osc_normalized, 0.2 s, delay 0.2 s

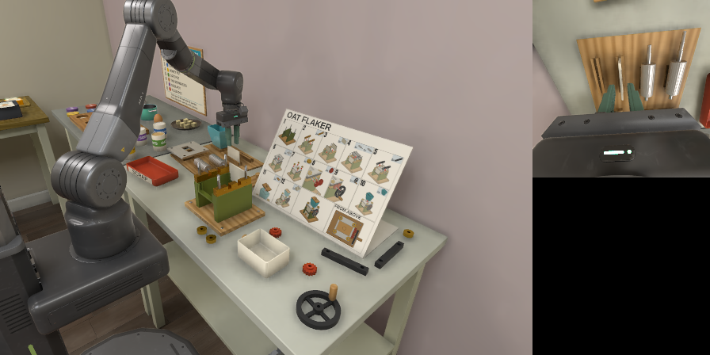R 607 199 953, 0 0 -100, -100 4 0, 22. Base. Camera -84 -776 1431, 59 66 -47, 76 -66 2

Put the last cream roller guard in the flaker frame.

[-0.002, -0.004, -0.082, 0.000, 0.000, 0.000, 0.60, 0.000, 0.000, 0.000]
